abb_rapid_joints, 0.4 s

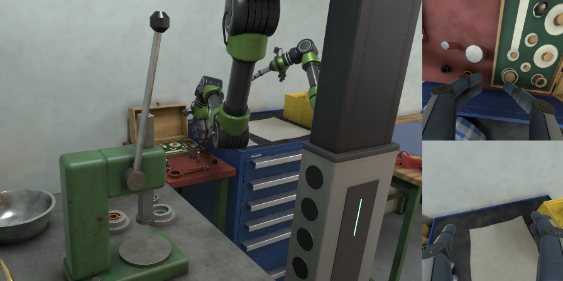R joints 19 13 123 49 -93 81, 627 -299 1192, 76 -9 -64, -12 -99 0, 126, tips 0 -75 146, 12 74 147, -12 74 147. L joints -19 11 98 -14 -74 -158, 568 75 969, -4 0 -100, 100 5 -4, 36, tips 0 27 146, 12 -26 147, -12 -26 147. Torso joints 735. Base. Camera -764 840 1489, 80 -50 -33, -51 -86 6
T_ROB_R: MoveAbsJ [19.2,12.8,122.6,49.0,-92.6,80.6], vmax, fine, tool0;
T_ROB_R: g_MoveTo 126.1;
T_ROB_R: Set_thumb [0.0,-74.9,145.6];
T_ROB_R: Set_index [11.5,73.7,146.7];
T_ROB_R: Set_middle [-11.5,73.7,146.7];
T_ROB_L: MoveAbsJ [-19.3,11.5,98.0,-13.8,-73.9,-158.4], vmax, fine, tool0;
T_ROB_L: g_MoveTo 36.3;
T_ROB_L: Set_thumb [0.0,27.4,145.7];
T_ROB_L: Set_index [11.5,-26.1,146.6];
T_ROB_L: Set_middle [-11.5,-26.0,146.6];
Set_torso [735.3];
Set_base [0.0,0.0,0.0];

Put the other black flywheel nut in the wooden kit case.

T_ROB_R: MoveAbsJ [19.2,12.8,122.5,49.0,-92.6,80.6], vmax, fine, tool0;
T_ROB_R: Set_index [11.5,73.6,146.8];
T_ROB_R: Set_middle [-11.5,73.6,146.8];
T_ROB_L: MoveAbsJ [-24.9,1.3,110.5,-19.2,-79.6,-149.4], vmax, fine, tool0;
T_ROB_L: g_MoveTo 36.6;
T_ROB_L: Set_thumb [0.0,27.5,145.8];
T_ROB_L: Set_index [11.5,-26.2,146.5];
T_ROB_L: Set_middle [-11.5,-25.7,146.5];
